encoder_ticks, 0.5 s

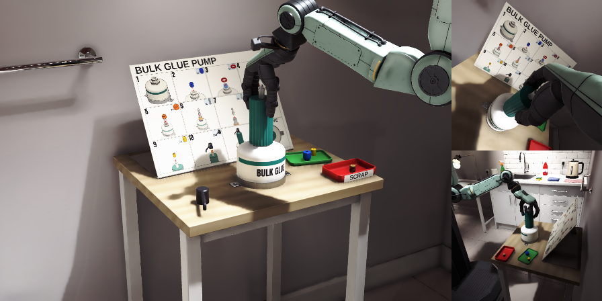R joints -17 -1 112 -14 -77 23, 549 111 192, 0 1 -100, 99 -12 0, 62, tips 19 15 149, 31 97 150, 8 96 150, -13 49 79. Torso joints 768. Camera -647 963 607, 80 -50 -34, -53 -85 -1
1855,2035,3325,1887,1172,2309,62,19,15,149,31,97,150,8,96,150,-13,49,79,768

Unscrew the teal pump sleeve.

1743,2120,3223,1646,954,2789,59,19,18,149,31,94,150,8,94,150,-13,49,80,768
